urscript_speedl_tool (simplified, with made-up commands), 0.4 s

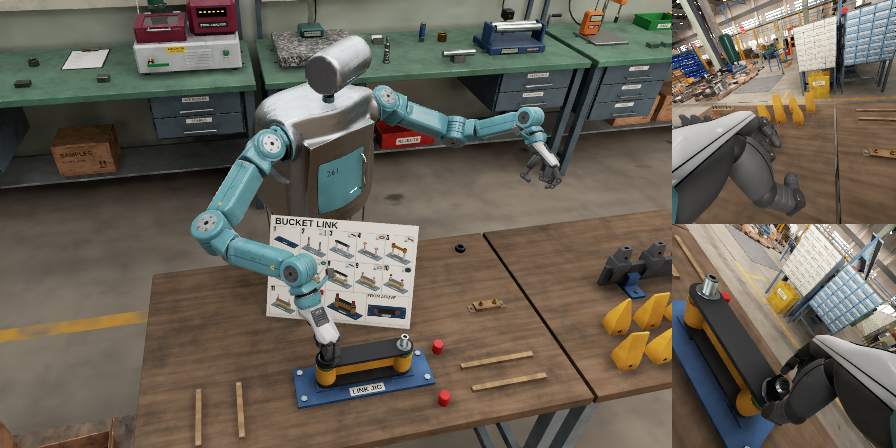R -8 981 741, 0 100 -1, 50 -1 -87, 32, tips 15 14 125, 15 79 126, 7 43 74. L 644 856 1287, -28 89 -36, -77 2 64, 28, tips 16 -17 107, 16 -77 107, 7 -43 74. Base. Camera 1118, 1 62 79, 100 -2 0

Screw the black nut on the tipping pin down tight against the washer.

right: speedl(in_tool([-0.007, -0.035, -0.003, 0.00, 0.00, 0.00]), a=5)
right: rq_move(169)
right: set_thumb([0.000, 0.000, 0.000])
right: set_index([0.000, 0.000, 0.000])
right: set_middle([0.000, 0.000, 0.000])
left: speedl(in_tool([0.000, 0.000, 0.000, 0.00, 0.00, 0.00]), a=5)
left: rq_move(179)
left: set_thumb([0.000, 0.000, 0.000])
left: set_index([0.000, 0.000, 0.000])
left: set_middle([0.000, 0.000, 0.000])
set_base([0.000, 0.000, 0.000])
